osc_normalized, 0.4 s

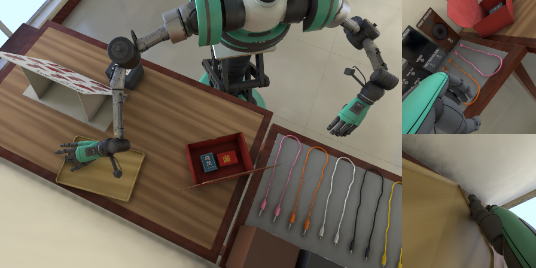R 390 -751 -8, -30 -39 -87, 13 -92 36, 0, tips 57 103 74, 22 112 122, 9 108 123, -17 144 97, -40 123 85. L 481 241 109, 12 -2 -99, -58 81 -9, 35, tips 15 -22 124, 21 -72 125, 4 -72 125, -12 -72 121, -27 -74 109. Base. Camera 720 -365 975, -32 9 -94, 19 98 3

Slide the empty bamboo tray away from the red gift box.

[-0.175, -0.263, -0.022, -0.063, 0.006, -0.268, 1.00, 0.000, 0.000, 0.000, 0.000, 0.000, 0.000, -0.044, -0.019, 0.021, 0.000, 0.000, 0.000, 0.000, 0.000, 0.000, 0.000, 0.000, 0.000, 0.000, 0.000, 0.000, 0.28, 0.000, 0.000, 0.000, 0.000, 0.000, 0.000, 0.000, 0.000, 0.000, 0.000, 0.000, 0.000, 0.000, 0.000, 0.000, 0.000, 0.000, 0.000]
